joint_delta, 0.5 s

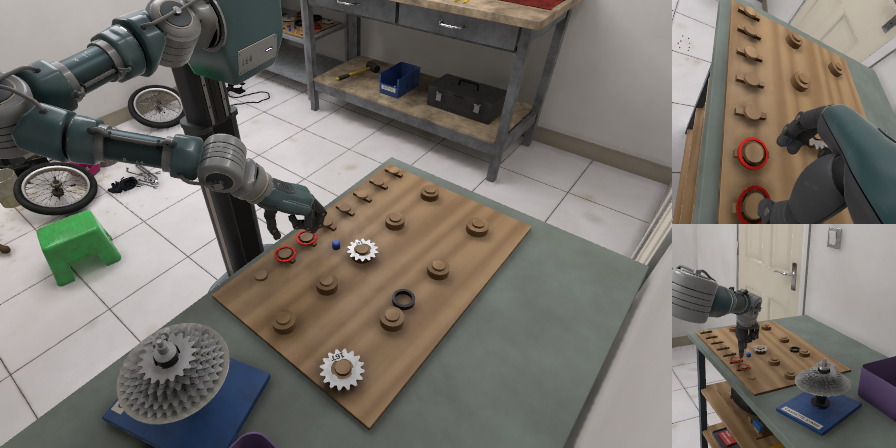R joints 49 89 -70 125 94 -39 -26, 385 -246 72, -1 1 -100, 59 81 0, 57, tips 15 11 124, 24 83 125, 7 83 126, -10 40 66, -21 39 59. Torso joints 713. Base. Camera 815 -719 653, -42 61 -67, 84 55 -4

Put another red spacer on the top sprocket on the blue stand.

R482459489536359518627500t500500500i500500500m500500499r500500499l500500500 B500500500
